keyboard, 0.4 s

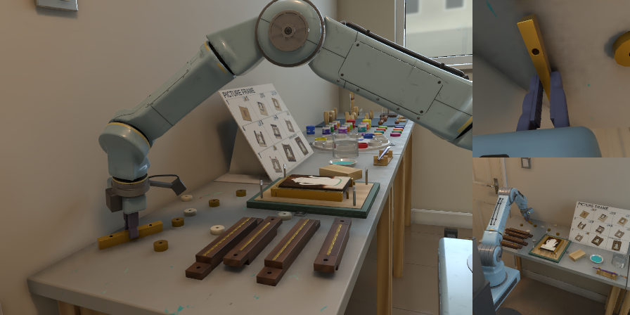R -224 280 726, -14 97 19, 55 24 -80, 10. Base. Camera 304, -1 20 98, 100 7 0

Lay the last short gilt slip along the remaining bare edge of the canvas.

> d21 r50 w8 x10
